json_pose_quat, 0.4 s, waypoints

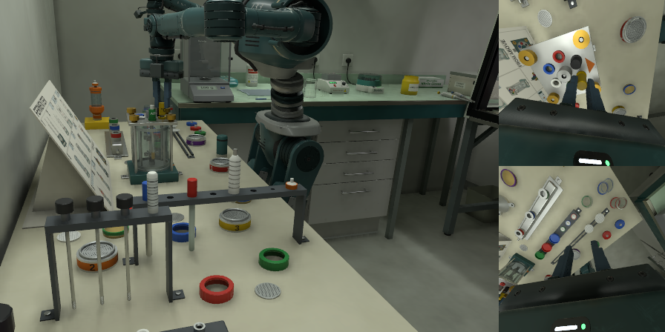R 359 -418 329, 0 0 -100, -53 -85 0, 34. L 409 112 222, 0 0 -100, -87 50 0, 17. Base. Camera 569 1323 449, -32 -89 -32, -95 32 5
{"right": {"position": [0.359, -0.418, 0.329], "rotation": [0.001, -0.961, 0.277, 0.002], "gripper": 0.034}, "left": {"position": [0.409, 0.112, 0.222], "rotation": [0.001, -0.502, 0.865, 0.002], "gripper": 0.017}, "base": [0.000, 0.000, 0.000]}

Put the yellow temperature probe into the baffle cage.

{"left": {"position": [0.408, 0.112, 0.200], "gripper": 0.000}}
